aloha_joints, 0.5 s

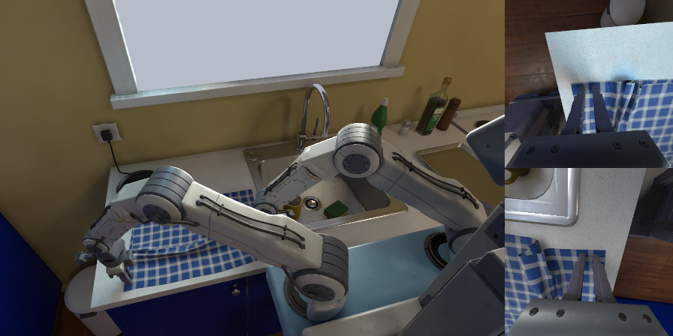R joints -59 55 93 -7 30 -26, 543 223 925, 7 1 -100, -100 0 -7, 14. L joints 62 61 79 6 38 -157, 537 646 925, 7 1 -100, 100 0 7, 13. Torso joints 837. Camera 17 396 1783, 72 -19 -67, -25 -97 1
[1.089, 1.058, 1.385, 0.097, 0.661, -2.733, 0.17, -1.028, 0.963, 1.620, -0.117, 0.517, -0.447, 0.17, 0.837]

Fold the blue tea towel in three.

[1.066, 1.084, 1.337, -0.062, 0.745, -2.589, 0.65, -1.005, 0.989, 1.572, 0.069, 0.608, -0.627, 0.60, 0.837]
